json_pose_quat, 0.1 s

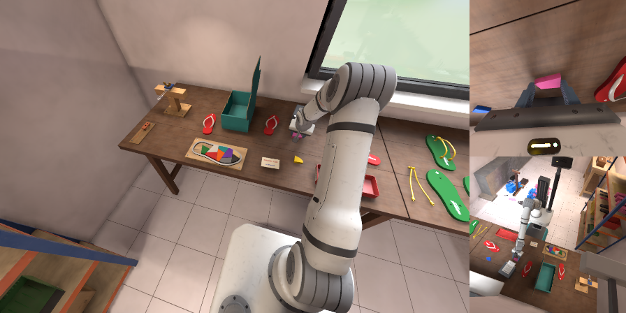R 719 21 24, 44 -7 -89, 15 99 -1, 52. Base. Camera -5 171 685, 58 17 -80, 28 -96 0
{"arm": {"position": [0.719, 0.021, 0.024], "rotation": [0.229, 0.071, 0.971, -0.020], "gripper": 0.052}, "base": [0.000, 0.000, 0.000]}

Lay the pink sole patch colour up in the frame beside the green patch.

{"arm": {"position": [0.719, 0.021, 0.029], "gripper": 0.049}}
